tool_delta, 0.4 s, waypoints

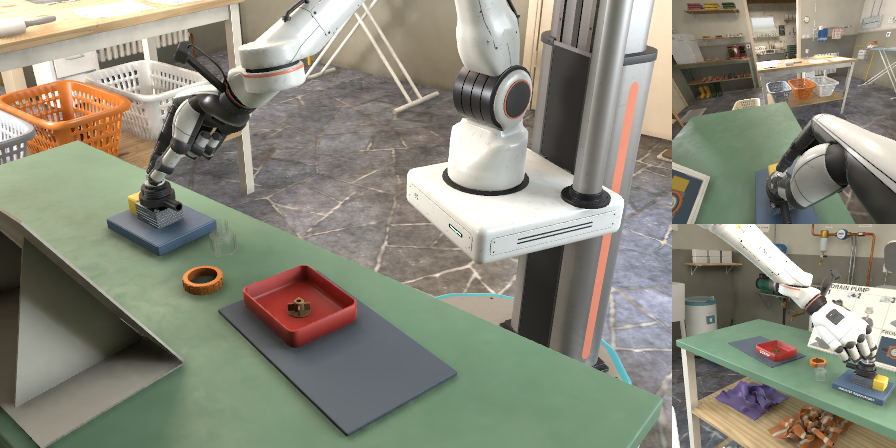R -305 464 1067, -58 79 -20, -32 0 95, 1, tips 22 48 177, 23 78 179, 9 64 89, -15 61 79, -31 60 72. Camera 1355, -1 47 88, 100 2 0

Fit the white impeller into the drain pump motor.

R500500501500499500503t500499500i500503500m500500501r500500500l501500500
